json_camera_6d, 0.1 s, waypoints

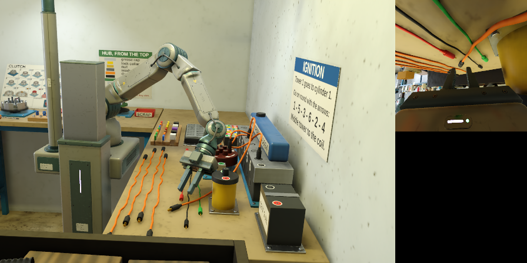R -36 176 1130, -42 77 -48, 86 18 -48, 25. Base. Camera 512, 4 -97 -26
{"arm": {"position": [-0.036, 0.176, 1.130], "rotation": [0.285, 0.610, 0.739, 0.861, 0.175, -0.477], "gripper": 0.025}, "base": [0.000, 0.000, 0.000]}

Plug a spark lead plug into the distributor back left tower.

{"arm": {"position": [-0.055, 0.200, 1.104], "rotation": [0.294, 0.609, 0.737, 0.858, 0.173, -0.484], "gripper": 0.025}, "base": [0.000, 0.000, 0.000]}
